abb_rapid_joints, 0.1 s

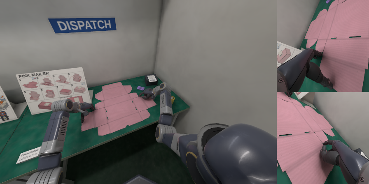R joints 17 41 16 63 28 -78 -59, 620 -337 796, 14 7 -99, 88 45 15, 0, tips 33 78 95, 28 114 120, 5 40 64, -10 38 59, -22 37 54. L joints 12 45 -26 68 27 -76 -29, 632 138 816, 5 17 -98, -76 64 7, 96, tips 15 12 123, 20 -107 124, 3 -109 125, -13 -107 122, -28 -104 102. Torso joints 518. Base. Camera 111 -35 1388, 69 -31 -65, -41 -91 0
T_ROB_R: MoveAbsJ [17.3,40.9,16.4,63.5,28.2,-78.4,-59.1], vmax, fine, tool0;
T_ROB_R: g_MoveTo 0.0;
T_ROB_R: Set_thumb [33.1,77.9,94.5];
T_ROB_R: Set_index [28.2,113.9,119.7];
T_ROB_R: Set_middle [5.4,40.2,63.8];
T_ROB_R: Set_ring [-10.1,37.8,58.6];
T_ROB_R: Set_little [-22.2,37.4,54.3];
T_ROB_L: MoveAbsJ [12.0,45.3,-26.4,68.3,26.8,-76.0,-29.4], vmax, fine, tool0;
T_ROB_L: g_MoveTo 96.0;
T_ROB_L: Set_thumb [15.1,12.0,123.1];
T_ROB_L: Set_index [20.5,-106.8,123.8];
T_ROB_L: Set_middle [2.9,-109.0,124.5];
T_ROB_L: Set_ring [-12.5,-106.9,121.6];
T_ROB_L: Set_little [-28.1,-104.4,102.2];
Set_torso [518.2];
Set_base [0.0,0.0,0.0];

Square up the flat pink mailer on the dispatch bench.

T_ROB_R: MoveAbsJ [17.7,36.9,16.7,69.9,28.7,-81.8,-58.8], vmax, fine, tool0;
T_ROB_R: Set_thumb [32.5,77.5,95.0];
T_ROB_R: Set_index [29.2,108.8,121.8];
T_ROB_R: Set_middle [5.4,40.2,63.5];
T_ROB_R: Set_ring [-10.0,37.1,59.4];
T_ROB_R: Set_little [-21.6,37.5,54.9];
T_ROB_L: MoveAbsJ [13.5,41.4,-27.1,74.8,25.6,-79.3,-28.3], vmax, fine, tool0;
T_ROB_L: Set_index [21.1,-105.7,124.2];
T_ROB_L: Set_middle [4.9,-105.0,125.5];
Set_base [-0.1,0.0,0.0];
